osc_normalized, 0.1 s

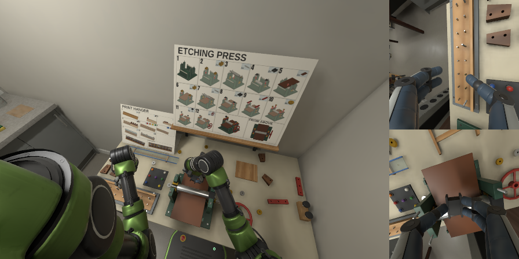R 377 96 1069, 1 -1 -100, -21 -98 1, 22, tips 0 -19 144, 12 20 146, -12 21 146. L 279 449 1017, -47 28 -84, 85 -12 -51, 43, tips 0 31 145, 12 -30 146, -12 -30 146. Base. Camera 107 21 1776, 62 17 -77, 26 -97 0

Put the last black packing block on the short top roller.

[-0.056, 0.120, 0.000, 0.001, -0.004, 0.069, 0.88, 0.000, 0.000, 0.000, 0.000, 0.000, 0.000, 0.000, 0.000, 0.000, 0.000, 0.000, 0.000, 0.000, 0.000, 0.000, 0.31, 0.000, 0.000, 0.000, 0.000, 0.000, 0.000, 0.000, 0.000, 0.000, 0.000, 0.000, 0.000]
